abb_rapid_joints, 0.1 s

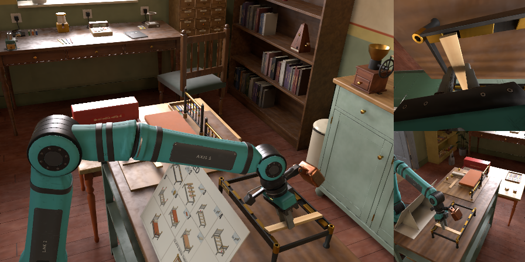R joints 23 7 98 -7 54 -13, 732 -315 98, 29 -24 -93, 16 97 -20, 25. Base. Camera 13 -867 889, 49 72 -49, 83 -55 3
MoveAbsJ [23.4,6.8,97.9,-7.3,54.2,-13.0], vmax, fine, tool0;
g_MoveTo 25.0;
Set_base [0.0,0.0,0.0];

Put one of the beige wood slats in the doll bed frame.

MoveAbsJ [23.4,6.3,99.1,-6.8,52.1,-12.8], vmax, fine, tool0;
g_MoveTo 0.0;
Set_base [0.0,0.1,0.0];
